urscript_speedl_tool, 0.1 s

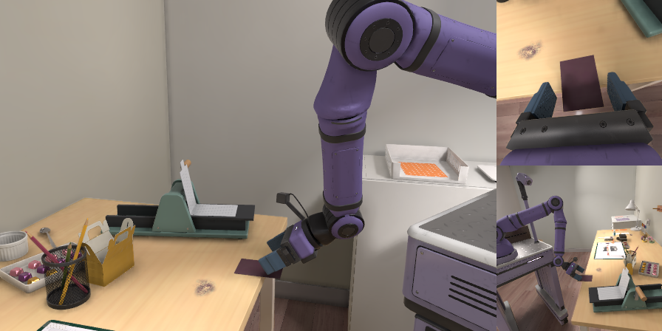R 57 436 873, -79 58 19, 24 0 97, 86. Camera 472, 0 25 97, 100 -1 0

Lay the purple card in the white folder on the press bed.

speedl(in_tool([-0.052, -0.002, 0.024, 0.04, -0.04, -0.04]), a=5)
rq_move(26)
